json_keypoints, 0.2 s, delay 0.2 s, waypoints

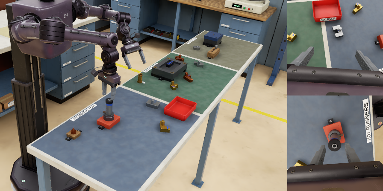R 468 -117 168, 0 0 -100, -93 38 0, 50. L 478 234 200, 57 -24 -79, -40 -92 0, 110. Base. Camera 1049 -1357 964, -27 83 -50, 93 35 8
{"right": {"points": [468.1, -116.1, 288.5, 500.1, -130.0, 168.4, 435.1, -103.4, 168.6]}, "left": {"points": [409.8, 263.0, 294.0, 452.2, 174.3, 199.3, 503.8, 293.6, 199.9]}, "base": [0.0, 0.0, 0.000]}

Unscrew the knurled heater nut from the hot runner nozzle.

{"right": {"points": [470.1, -111.2, 267.9, 502.1, -126.8, 148.0, 438.8, -96.3, 147.8]}, "left": {"points": [410.2, 263.0, 294.1, 451.9, 174.0, 199.4, 503.6, 293.3, 199.2]}, "base": [-0.4, 0.6, 0.000]}
